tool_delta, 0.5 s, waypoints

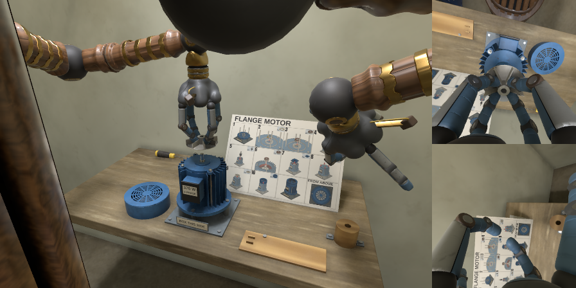R 356 278 630, 54 57 62, -68 73 -8, 22, tips 0 -21 163, 146 0 158, 0 21 163, -146 0 157. L -51 297 761, 0 100 2, -81 1 -58, 26, tips 0 22 180, 23 -1 180, 0 -24 180, -23 -1 179. Base. Camera 569, -1 39 92, 100 2 0

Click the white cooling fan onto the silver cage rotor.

R500500500t500500500i499500501r500500501 L511508517499502500485t500491496i488501494m500512494r512500494 B500500500
